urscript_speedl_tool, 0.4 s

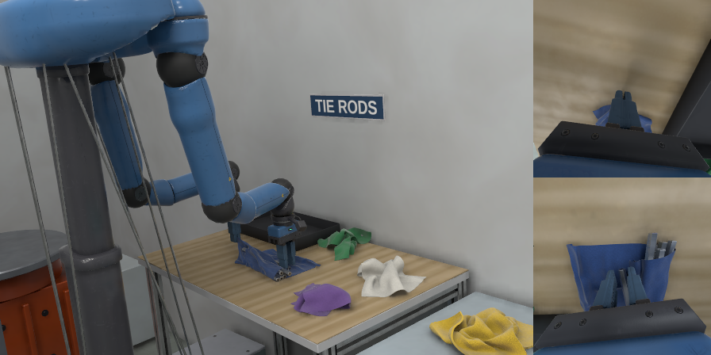R 1 659 1774, 0 100 -1, -70 0 -71, 22. L -162 626 1956, 0 100 0, 80 0 60, 2. Base. Camera 1544, -2 22 98, 100 9 0

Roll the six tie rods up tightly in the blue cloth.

speedl(in_tool([-0.002, 0.003, 0.020, 0.00, 0.00, 0.00]), a=5) # right
rq_move(211) # right
speedl(in_tool([0.000, 0.000, 0.000, 0.00, 0.00, 0.00]), a=5) # left
rq_move(245) # left
set_base([0.000, 0.000, 0.000])
